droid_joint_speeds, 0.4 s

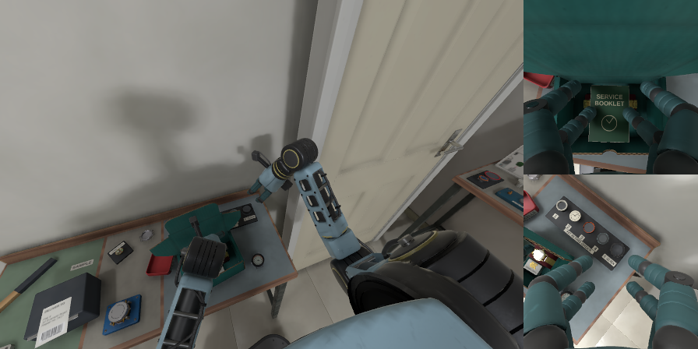R joints 10 15 6 123 32 -105 72, 482 -244 1050, 44 26 -86, 50 -87 -1, 40, tips 19 -28 131, 19 28 131, -19 28 131, -19 -28 131. L joints 5 -6 -47 108 -23 -92 130, 430 -28 961, 54 -1 -84, -3 -100 0, 67, tips 19 42 131, 19 -42 132, -19 -26 132, -19 24 131. Torso joints 816. Base. Camera 123 -43 1520, 62 -36 -70, -51 -86 0

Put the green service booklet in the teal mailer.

[0.00, 0.00, 0.00, 0.00, 0.00, 0.00, 0.00, 0.64, 0.000, 0.000, 0.000, 0.000, 0.000, 0.000, 0.000, 0.000, 0.000, 0.000, 0.000, 0.000, -0.08, 0.07, 0.01, -0.16, -0.01, 0.25, 0.09, 0.39, 0.000, 0.000, 0.000, 0.000, 0.000, 0.000, 0.000, 0.000, 0.000, 0.000, 0.000, 0.000, 0.000, 0.000, 0.000, 0.000]
